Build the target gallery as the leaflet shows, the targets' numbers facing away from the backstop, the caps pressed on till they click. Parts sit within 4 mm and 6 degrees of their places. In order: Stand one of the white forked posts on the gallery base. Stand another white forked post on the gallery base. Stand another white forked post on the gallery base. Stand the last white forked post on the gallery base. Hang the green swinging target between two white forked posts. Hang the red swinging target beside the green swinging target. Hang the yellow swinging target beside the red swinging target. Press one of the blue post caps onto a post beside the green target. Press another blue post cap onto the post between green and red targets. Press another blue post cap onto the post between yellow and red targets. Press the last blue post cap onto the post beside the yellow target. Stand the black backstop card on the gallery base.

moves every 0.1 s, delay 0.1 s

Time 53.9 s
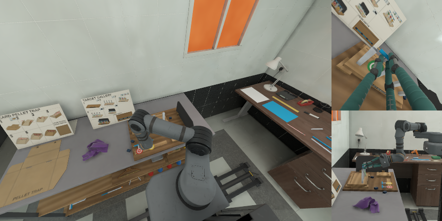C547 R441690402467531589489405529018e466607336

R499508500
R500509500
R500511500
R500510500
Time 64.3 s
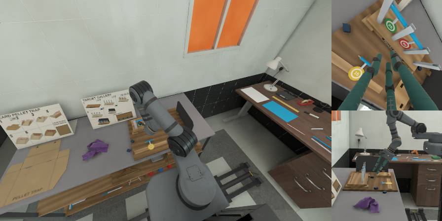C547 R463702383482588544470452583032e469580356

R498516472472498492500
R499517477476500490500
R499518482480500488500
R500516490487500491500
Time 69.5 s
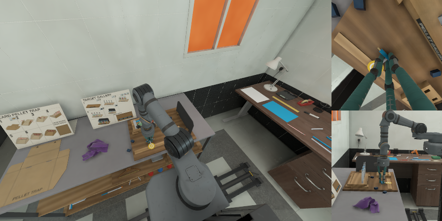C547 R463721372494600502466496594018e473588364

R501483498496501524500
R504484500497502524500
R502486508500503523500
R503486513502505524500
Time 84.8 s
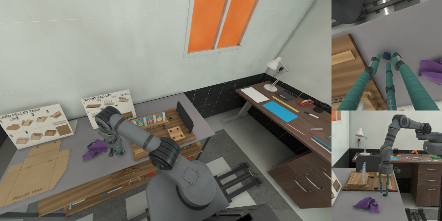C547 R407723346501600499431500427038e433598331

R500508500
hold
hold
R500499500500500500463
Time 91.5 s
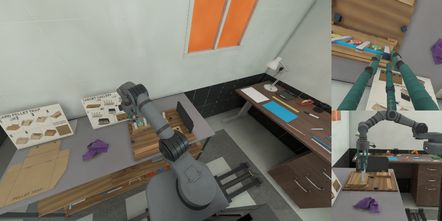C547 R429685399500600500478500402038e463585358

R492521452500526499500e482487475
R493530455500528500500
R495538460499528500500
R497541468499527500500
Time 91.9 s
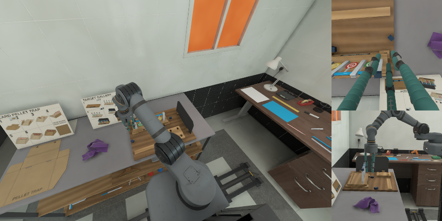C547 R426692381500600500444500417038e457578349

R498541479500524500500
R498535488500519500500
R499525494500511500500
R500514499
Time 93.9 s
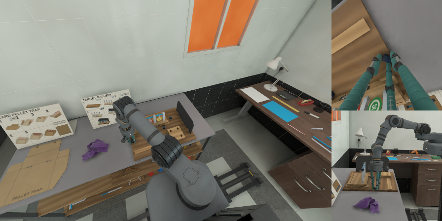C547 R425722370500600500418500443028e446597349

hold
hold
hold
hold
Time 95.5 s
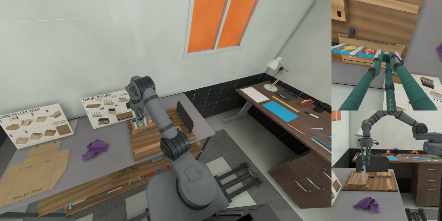C547 R446681402500600499473499404026e472576359

R511511518501492500500
R503508505
R500504499
R500501499
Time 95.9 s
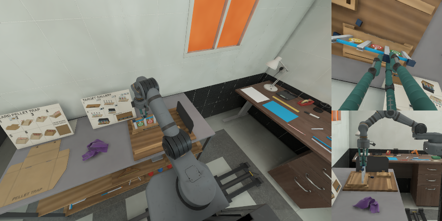C547 R451685408500600500483500401025e476581365

hold
hold
R500502500
R499504500
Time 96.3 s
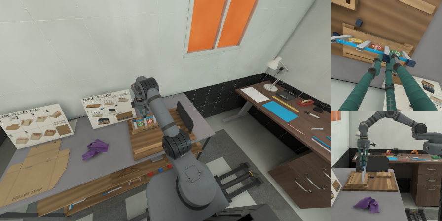C547 R451686408500600500483500401025e476581364

R499505501
R499505501
R500506500
R500506499
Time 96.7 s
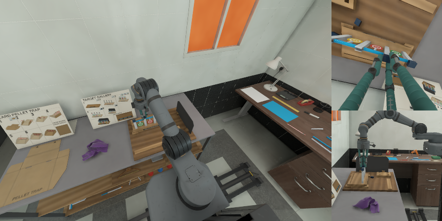C547 R450688408500600500483500401025e475583365

R500504499
hold
R500501500
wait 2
R500504500
R500508500
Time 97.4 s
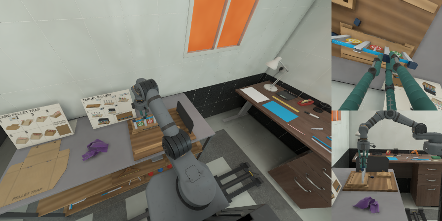C547 R450689408500600500483500401025e475583365

R500510500
R500512500
R500512500
R501511500
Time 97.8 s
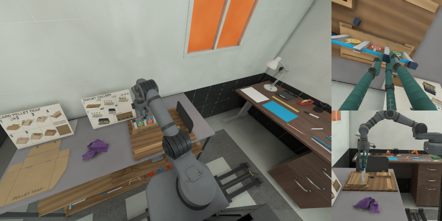C547 R450690409500600501483501401025e474584366

R501508500
R501504500
R500501500
R500498500
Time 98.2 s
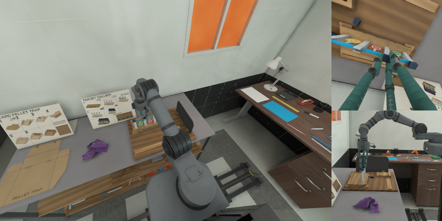C547 R450689409500600500483500401025e475584366

R501497500
hold
R500499499500500499500
hold
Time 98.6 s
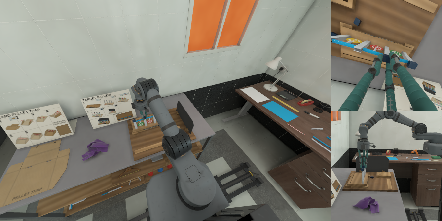C547 R450689408500600500483500401025e475583365

R500500500
R501500500
hold
hold
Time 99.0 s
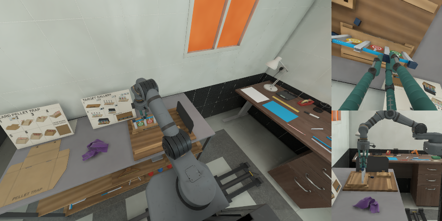C547 R450689408500600500483500401025e475583365

hold
R501500500
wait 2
R501502500
R501503499500500499512
hold
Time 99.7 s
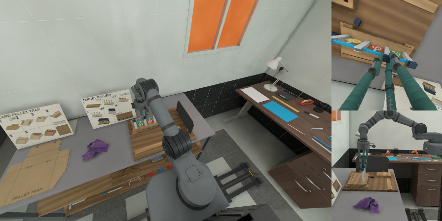C547 R450689409500600500483500401025e475583365

R500501500
hold
hold
hold
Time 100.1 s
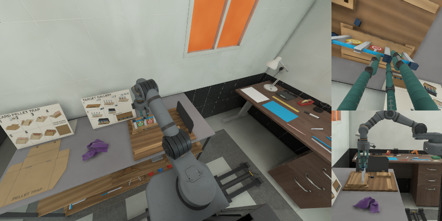C547 R451690408501600500483500401038e475584365

hold
hold
R499500500
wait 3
R502485500500499500500
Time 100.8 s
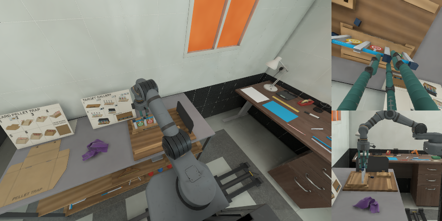C547 R450690408501600500483500401038e475584365

R508473499
R528476498500498501500
R547487497499496500500
R557499498499496500500
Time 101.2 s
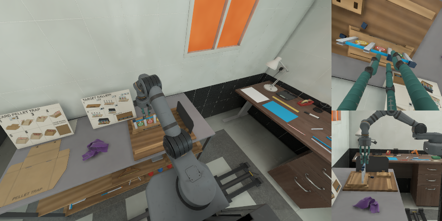C547 R459681408500600501486501401038e480576364

R557511498499496500500
R553522497500496500500
R547531497500496500500
R539540497500496499500
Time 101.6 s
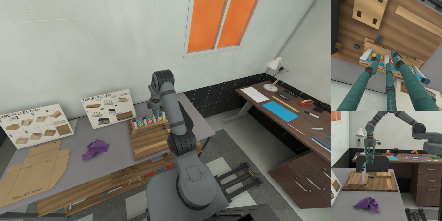C547 R482687406500600500492500400038e494571366

R530547498500496499500
R517546499500496500500
R508541499500497500500
R502527499
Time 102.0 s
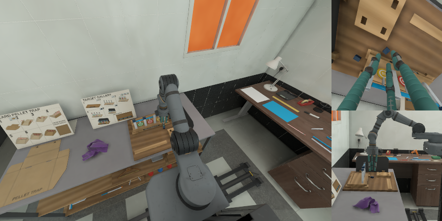C547 R493707405500600499498499400038e501581374

R501515500
R500505500
hold
R500500500
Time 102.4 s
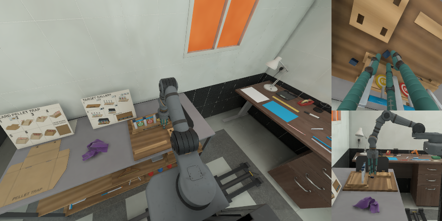C547 R494713405500600500499500400038e500587377

hold
R500502500
R500511501
R500521501500501500500
R500521501
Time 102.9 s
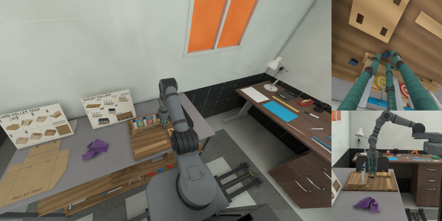C547 R494715406500600500499500400038e500589378

R500515501
R500508500
hold
hold
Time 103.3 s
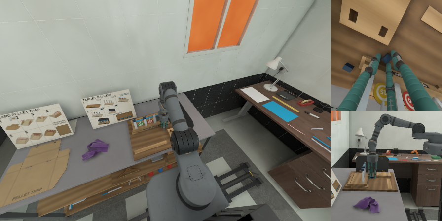C547 R494722406500600500498500400038e500595380

R500499501500500500463
hold
R500500500
hold
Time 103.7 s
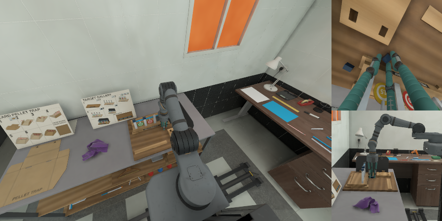C547 R494722406500600500498500400029e500595380

hold
hold
hold
hold
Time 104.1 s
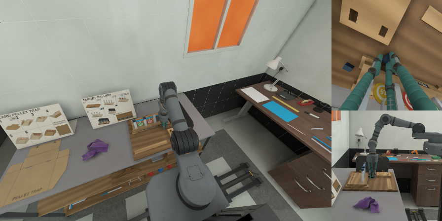C547 R494722406500600500498500400026e500595380

R499486500500506500500
R499470501500513500500
R497460501500521500500
R495458501499527500500
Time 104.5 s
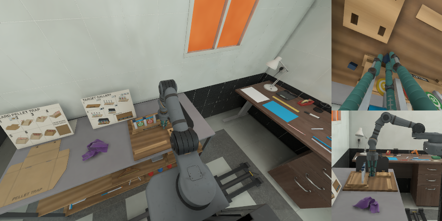C547 R493715406500600500489500401026e500590378

R491457504499530500500
R487458506499530500500
R482460508499530499500
R478463510499530499500
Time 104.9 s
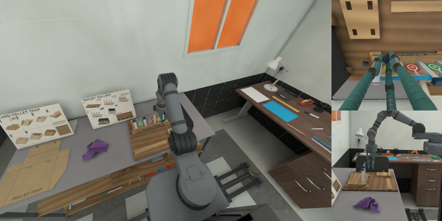C547 R490697408500600500448500414026e499577371

R472468513500530500500
R469475515500529500500
R470490514500527500500
R475504512500523500500
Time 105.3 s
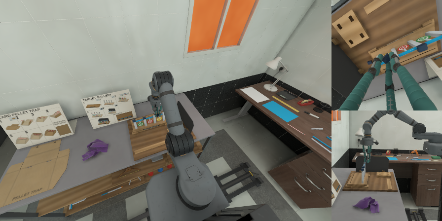C547 R477682414501600499414500450026e490576368

R485510507501514500500
R495509503
hold
hold
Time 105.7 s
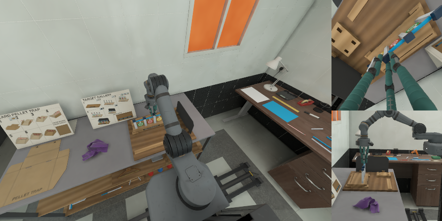C547 R472685416501600500406501465025e488580369

R500500500
hold
hold
R500501500
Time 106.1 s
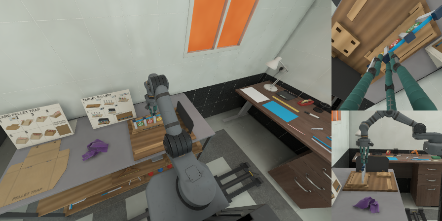C547 R472685416501600500406500465025e488579369

R500503500500499500500
R500505501
R500506501
R500506500
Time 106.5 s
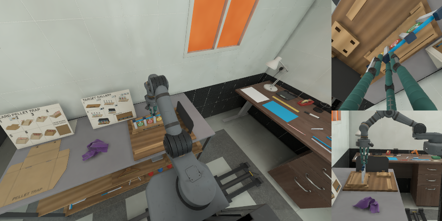C547 R472687416501600500407500464025e488580370

R500506500
R500504499
hold
R500501500
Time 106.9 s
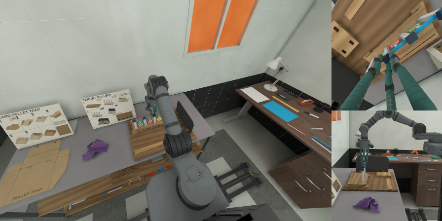C547 R472689416501600500407500464025e487582370

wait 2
R500504500
R500507500
R500510500
R500512500
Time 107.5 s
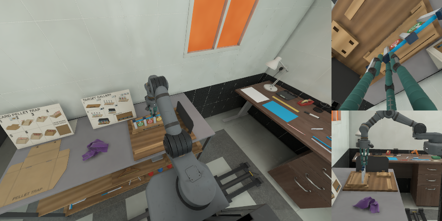C547 R471689417500600500407500464025e487582371

R500512500
R500511499
R500508499
R500504499
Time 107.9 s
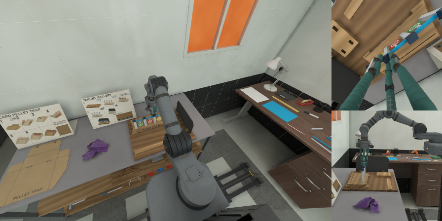C547 R472689417501600501407501464025e487582371

R500501500
R500498500
R500497500
hold
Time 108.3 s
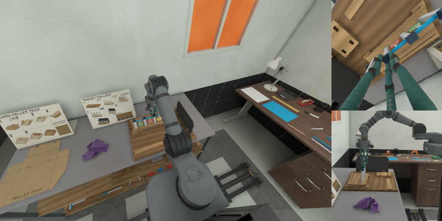C547 R472689416501600500407501464025e487581370

hold
hold
R499502499
R500503499500500500511
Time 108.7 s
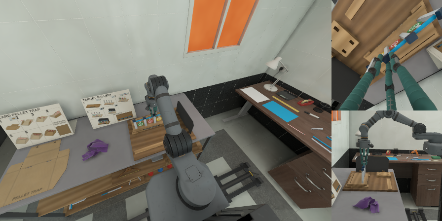C547 R472688416501600500407500464025e488581370

R500502500
hold
hold
R500500500
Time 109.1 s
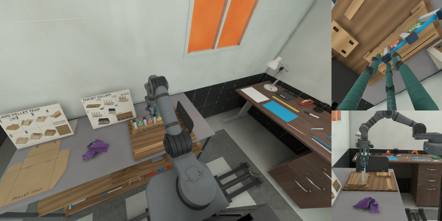C547 R472689416501600500407501464037e487582370

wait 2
R502483501500501500500
R507467504500502500500
R525464512499503500500
R542472521499505500500
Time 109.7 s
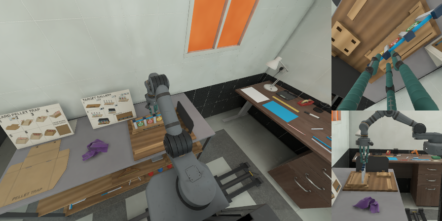C547 R473682417501600500406501466037e489578369

R553490528500506500500
R555508529500506500500
R550526526500506500500
R543539522500506500500
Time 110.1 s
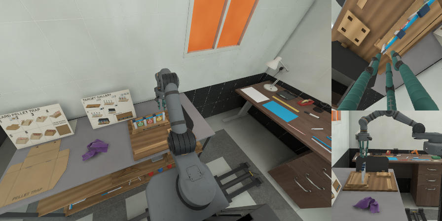C547 R496678429500600500403500475037e506583376

R532551517500506500500
R522558512501506500500
R512557507501506500500
R505549504502505500500
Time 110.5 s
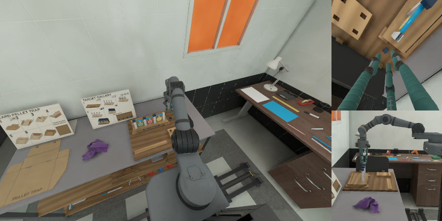C547 R508697434500600498402500482037e512598382

R500534502
R499518501
hold
R499502500
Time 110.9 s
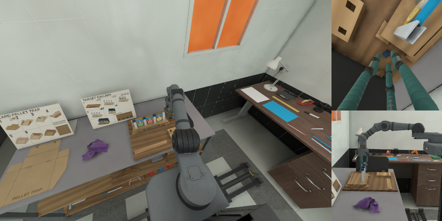C547 R510713435500600499401500487037e513610384

R500500500500500500500
hold
hold
R500511500
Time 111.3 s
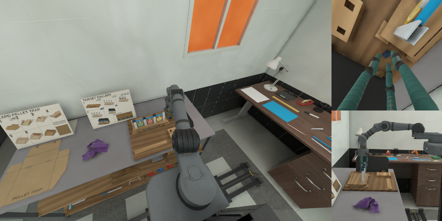C547 R510713435500600500401500487037e513610384

R501522500
R501522500
R501515501
R500508500
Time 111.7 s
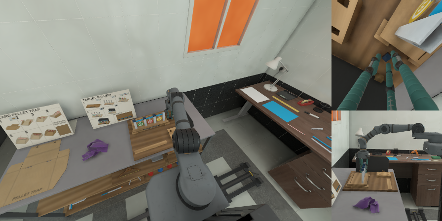C547 R510720435500600499401500487037e513617384

hold
hold
R500500501500500500463
hold
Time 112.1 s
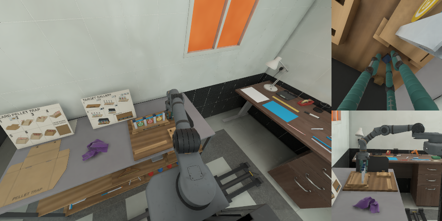C547 R510722435500600500401500487037e513619384

hold
hold
hold
hold
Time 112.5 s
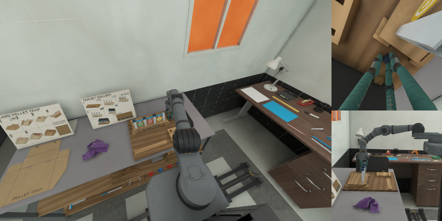C547 R510722435500600499401500487026e514619384

hold
hold
R500484500500499500500
R499466499500497500500
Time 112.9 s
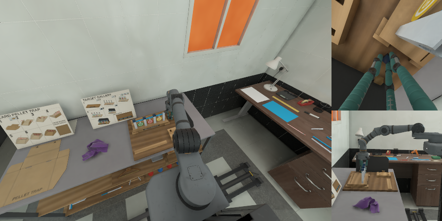C547 R510721435500600499401500486026e513616384

R496451497500495500500
R493446494499494499500
R488444491499493499500
R483446488499493500500
